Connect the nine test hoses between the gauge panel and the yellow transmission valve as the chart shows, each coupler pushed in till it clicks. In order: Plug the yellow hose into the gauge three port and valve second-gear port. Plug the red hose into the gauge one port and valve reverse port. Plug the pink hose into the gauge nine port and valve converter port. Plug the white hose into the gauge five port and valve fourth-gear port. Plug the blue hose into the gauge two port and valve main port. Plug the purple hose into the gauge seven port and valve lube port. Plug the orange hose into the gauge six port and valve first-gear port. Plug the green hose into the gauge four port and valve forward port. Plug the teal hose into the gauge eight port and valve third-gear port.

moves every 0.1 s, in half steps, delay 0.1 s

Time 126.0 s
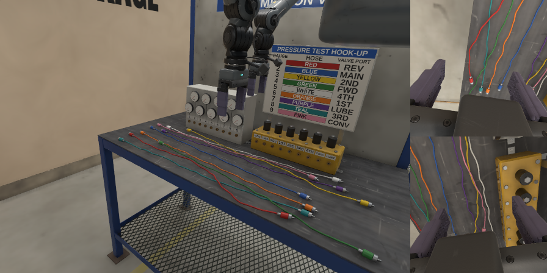C522 R556545509500600500562500578094e607422523 L520545430500600500562500579094e485418398

hold
B499502497
B498506488
B496512477
B493518466
B491523455
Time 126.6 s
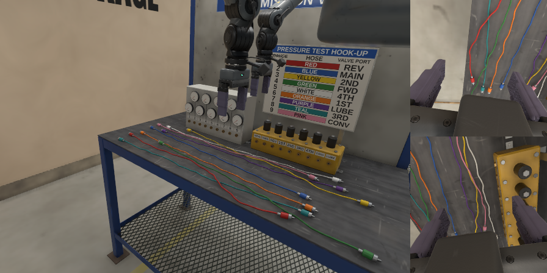C522 R561545507500600500566500575094e611422520 L521545430500600500566500575094e484418399

B490528446
B489532438
B488536433
B487538428
B487539425
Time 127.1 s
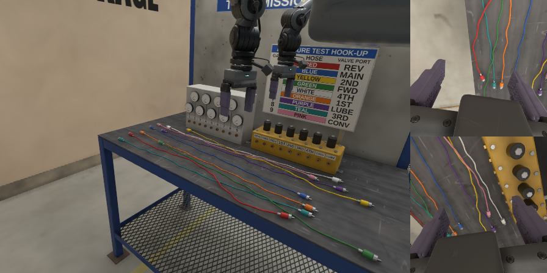C522 R582545493500600500581500558094e632422496 L525545428500600500581500558094e482418406

B487540424
B487540425
B487538428
B488536432
B489532438
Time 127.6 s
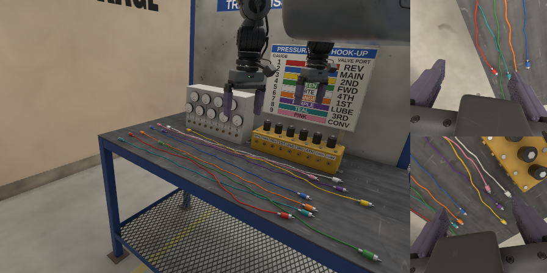C522 R602545470500600500595500533094e651422459 L529545424500600500594500533094e482418415

B490528446
B492524454
B493519464
B495513475
B497507486
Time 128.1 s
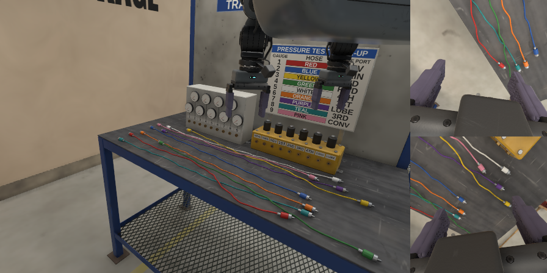C522 R610545454500600500599500515094e657422431 L530545421500600500599500515094e483418422

hold
hold
hold
hold
hold
L502500499
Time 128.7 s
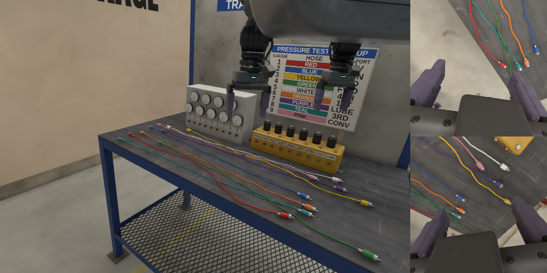C522 R611545452500600500599500514094e657422428 L531545421500600500599500514094e483418422

L505502497499498498500
L512502497500494496500
L517502494500490496500
L523504492499486494500e493518508
L529506491498484492500e489526510
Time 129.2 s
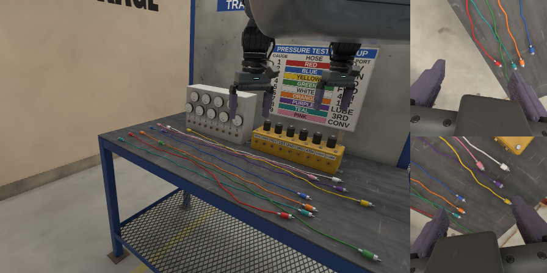C522 R611545452500600500599500514094e657422428 L534546420503600500598497519094e483419423

L533506491498480490500e489528510
L541504488497476488500e489530510
L544502486496472486500e483532510
L548502484494470483500e480540509
L552502484494466483500e481546511
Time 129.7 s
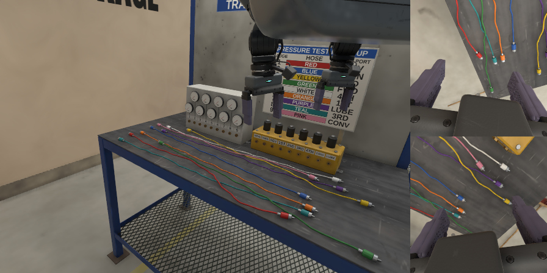C522 R611545452500600500599500514094e657422428 L544547416514599499590488541094e480427426

L556498487492460482500e485550509
L558494488489456481500e479554507
L557492489488452479500e478558506
L559490490485448478500e478562504
L559488495483444477500e478566501
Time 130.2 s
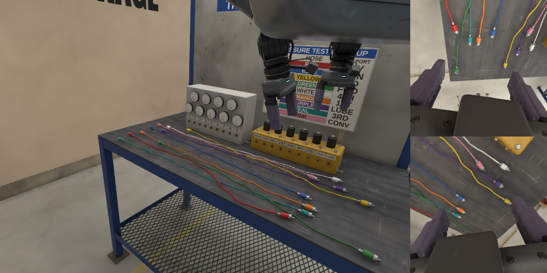C522 R611545452500600500599500514094e657422428 L560546413533594499562479576094e475441428

L557484500478440477500e475572498
L554480506476438476500e472576493
L547480511473434475500e473574488
L543480516468430475500e473578484
L540478519464428475500e475584479
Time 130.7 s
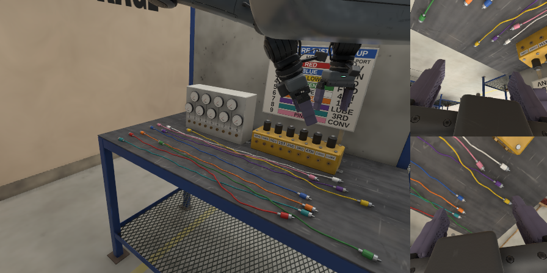C522 R611545452500600500599500514094e657422428 L575541414552585504503493600094e468461427

L533476524461426474500e474586472
L526474528458426471500e471586465
L522472527455430470500e475586461
L517470527453434469500e479584455
L512468530452438467500e480582448
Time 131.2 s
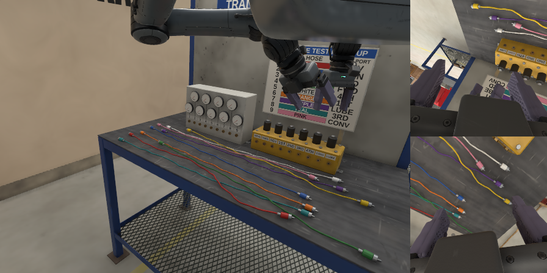C522 R611545452500600500599500514094e657422428 L583533421567573514443539573094e461484419

L504468531452442467500e483580444
L497468532452444467500e487578438
L488468536454448466500e487574433
L477472541453450465500e486568427
L463482544451448465500e488564422
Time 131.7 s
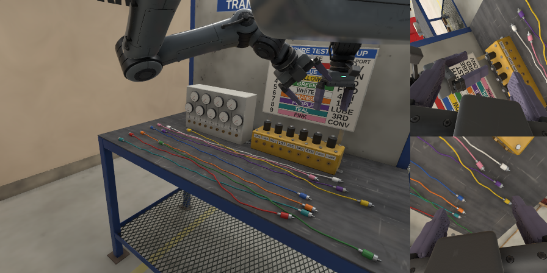C522 R611545452500600500599500514094e657422428 L582525431578558523439579510094e457506403

L450492545452448467500e488558417
L438504547453448469500e489552415
L426514545452448472500e490546412
L415526540452448474500e490540408
L403536534453448475500e488532404
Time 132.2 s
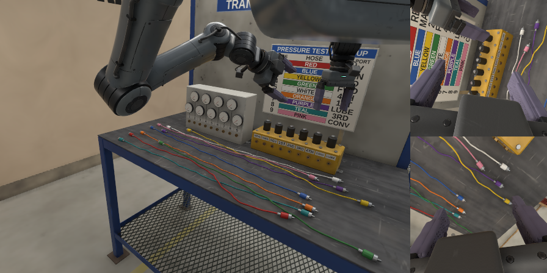C522 R611545452500600500599500514094e657422428 L565525443579548538476581447094e454521380

L395544527455446475500e488526404
L390550520456446476500e488518404
L385556509458448480500e490510408
L380558498459450484500e490504408
L378560488462450485500e491498409
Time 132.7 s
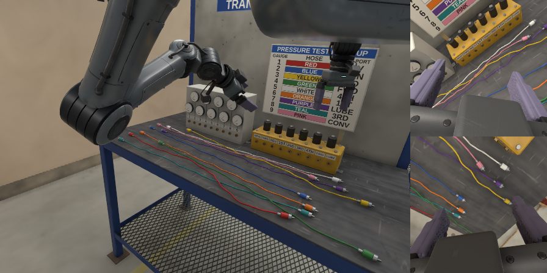C522 R611545452500600500599500514094e657422428 L534539449566552554527550418094e450527353

L378560480465450486500e491492409
L376558471465452487500e491486414
L377554462468452488500e489480419
L380548456472454491500e491476423
L385544452472456493500e491472429
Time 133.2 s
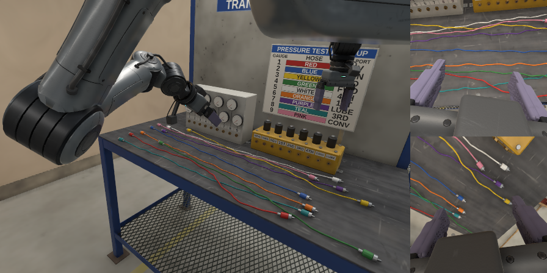C522 R611545452500600500599500514094e657422428 L500554440546564561569517430094e447524329

L388538448475458494500e491468434
L391534445478460495500
L399528443479462499500
L404520445482464499500
L410514445484466499500
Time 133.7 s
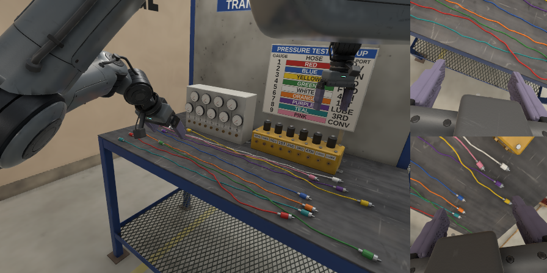C522 R611545452500600500599500514094e657422428 L469564425526576560591501459094e445515310

L417510444485470500500e490462459
L423506448486472502500e486460465
L428502454487474501500e489464467
L436500457490476502500e493466470
L441498459492478502500e494468474
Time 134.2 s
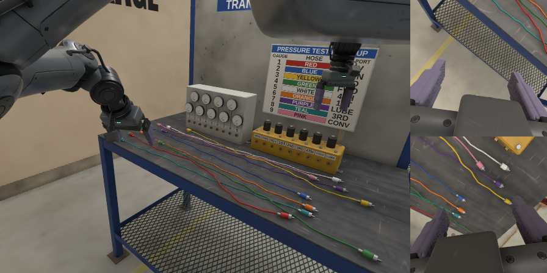C522 R611545452500600500599500514094e657422428 L447565411510583554599497486094e442505299

L449496462492482502500e494472478
L454494468493484503500e493474481
L461494474495486503500e495478485
L469494477496488502500e496480486
L474494481496490502500e497484488
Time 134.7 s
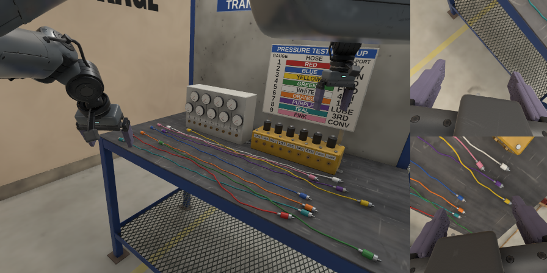C522 R611545452500600500599500514094e657422428 L434564402500587550600499503094e441497293

L480496485496492502500e498488492
L486498489498494501500e499490494
L490498493
hold
L500500500
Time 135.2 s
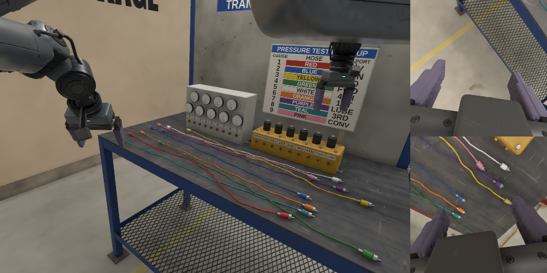C522 R611545452500600500599500514094e657422428 L430563398496587549600500508094e440494291

hold
hold
R525500493504494500500
R557498485509486500500
R580496478511480499500
R593496477515478500500
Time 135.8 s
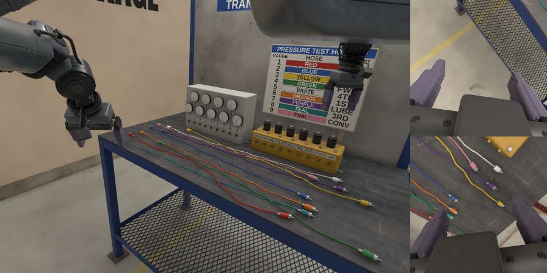C522 R620544450500600505598499521094e663421424 L430563398496587548600500508094e440494291

R596498473515476500500
R591498473514476498497
R582498477513478499500e563512398
R575500476511480499500e534486416
R567504478513482499500e513468437
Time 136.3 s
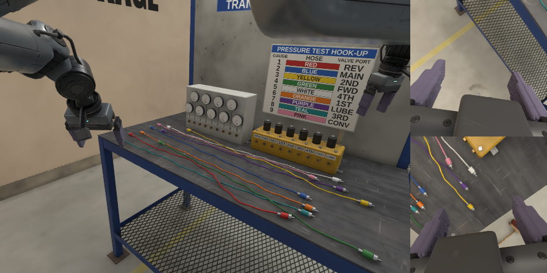C522 R644544443497598517591495541094e686426396 L430563398496587549600500508094e440494291

R544524475515480500493e506482462
R513544476515476500484e514516478
R464554488515476500500e524564495
R428552501515478500490
R429542504511488499500
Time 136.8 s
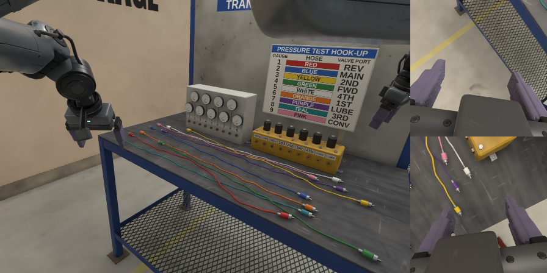C522 R646553439493595530580488558068e691428387 L430563398496587548600500508094e441494291

R444532502507496501500
R452528505505500502500
R451530503503506503491
R444534502504512505500e485658449
R433536503505516506491e469638470
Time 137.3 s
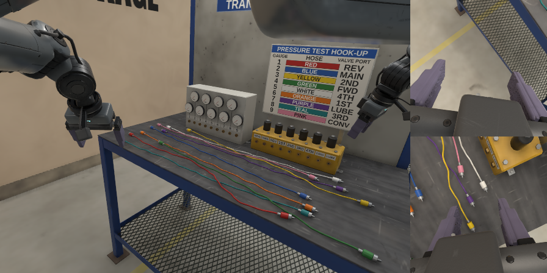C522 R630563440491593536580486558056e696465377 L430563398496587548600500508094e441494291

R421536501503520507500
R409536494504522509493
R401526486504524509500
R401514478504526509496
R401500471505524511500
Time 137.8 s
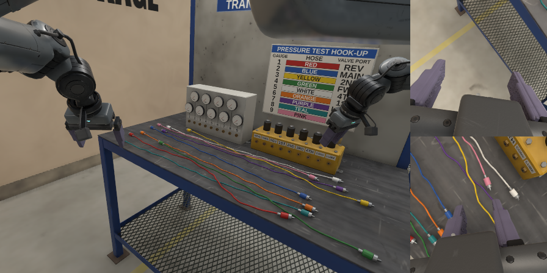C522 R606571438491591541591490540036e683501371 L430563398496587548600500508094e440494291

R404490463504524509500
R406484464504524509500
R406482464504524509500
R426484468503520507500
R442488474503514507500
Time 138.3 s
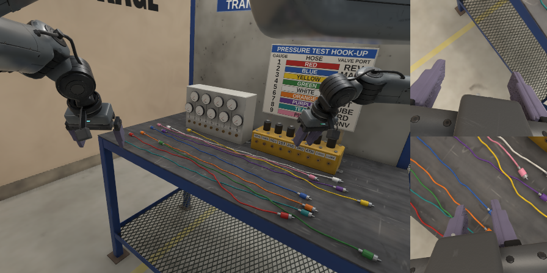C522 R580568428494588547598497518036e669516375 L430563398496587548600500508094e440494291

R465494481502508504500
hold
hold
hold
hold
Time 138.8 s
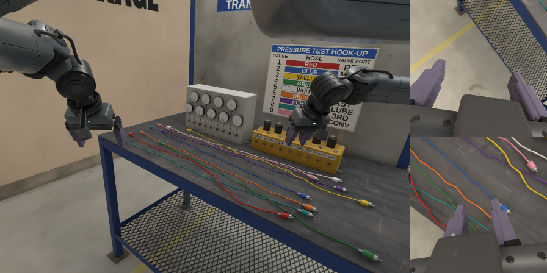C522 R574567425494587548599499512036e664517385 L430563398496587548600500508094e440494291

B502501496
B508505487
B515509476
B521513464
B527516454
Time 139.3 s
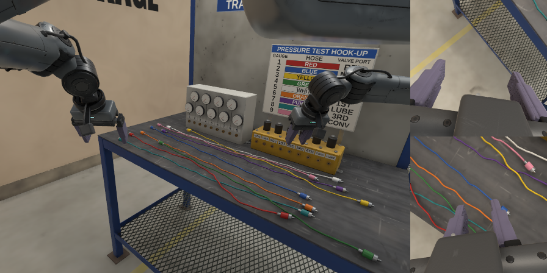C522 R575567428497588548600500507036e663517383 L430563409499587549600500503094e436494298

B532519445
B537521437
B541523431
B543524427
B545524425
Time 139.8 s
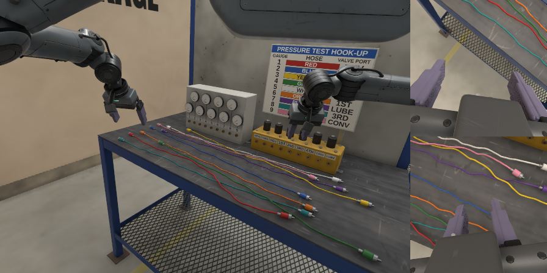C522 R581567440508588548599500484036e657517376 L435563455510587548598500480094e417494343

B545524424
B544524425
B542524429
B539522434
R500500500 B535520440
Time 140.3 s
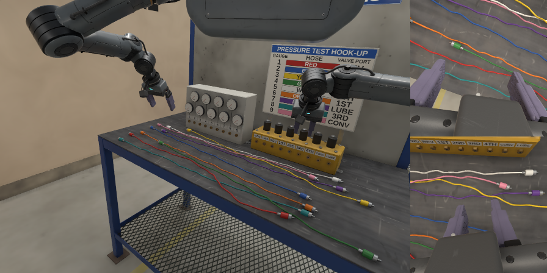C522 R592567452521588543590500457036e647517368 L457563508523587543588500453094e407494406

B530517448
B525515457
B519511468
B512507479
B505503491
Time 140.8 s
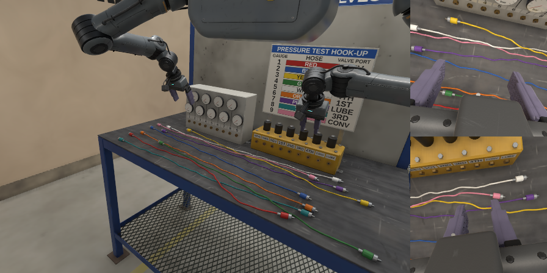C522 R600567458528588539582500442036e639517366 L476563535530587538579500439094e411494447

hold
hold
hold
hold
E506500
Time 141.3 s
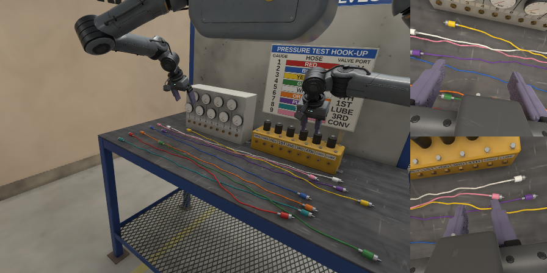C522 R601567457529588539581500441036e639517365 L477563536530587538578500438094e411494450

E527499
E558497
E587496
E603495
E597495
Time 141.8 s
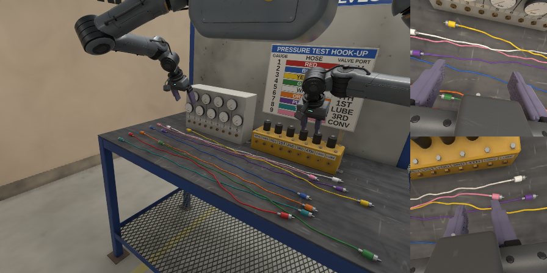C522 R601567457529588539581500441036e639517365 L477563536530587538578500438094e411494450

E572497
hold
hold
hold
hold
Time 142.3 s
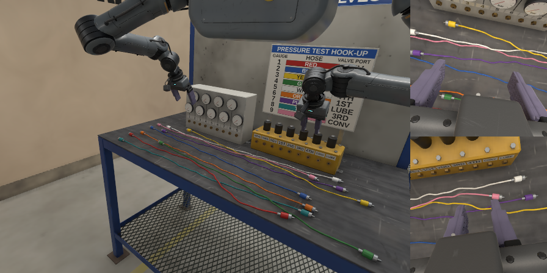C522 R601567457529588539581500441036e639517365 L477563536530587538578500438094e411494450

hold
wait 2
R511510492500506500500 L494512509500494500500e514524492
R522520482498512501500 L489524520500486497500e529546482
R527522479500516503500 L492526520501480494500e529542482
R521522481500522503500 L491522519502476496500
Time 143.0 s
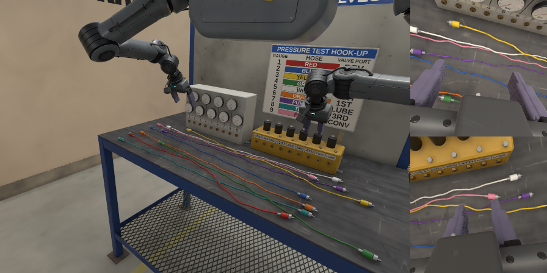C522 R604569455530588537577500437036e641516365 L476566538529587540583498444094e414499448

R523522481500526503500 L489522520502472496500
R525522480500528503500 L488522521501468494494
R527522479500530503500 L488524521501466494500
R524522478498530504500 L486524522504466495479
R524524478498530504500 L486524522504468495500
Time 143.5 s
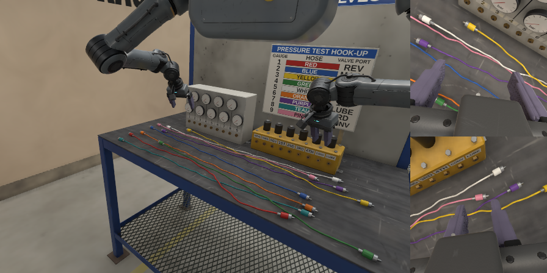C522 R610576450536589528558502419036e642514362 L473573544520585549595495470087e421507444

R524524478500530503497 L488524521501468494478
R526522482500530503500 L489524522503466493500
R527522479500530503500 L488526521503466493484
R523522477501528504500 L485526518501468494500
R525522480500528503500 L488524521502468496488
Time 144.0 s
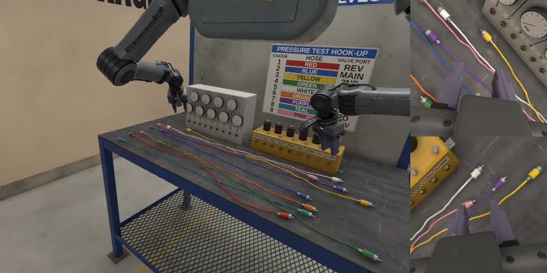C522 R617582443539591516532502405033e636516356 L469580550509583555599489501043e430515441

R522522479500528503500 L487524519504466495500
R521520481500528503500 L488522518504468495500
R518516485500522503500 L490518514502476496500
R512512489500516503500 L492512513500482497500
R505506494 L495508506500490497500
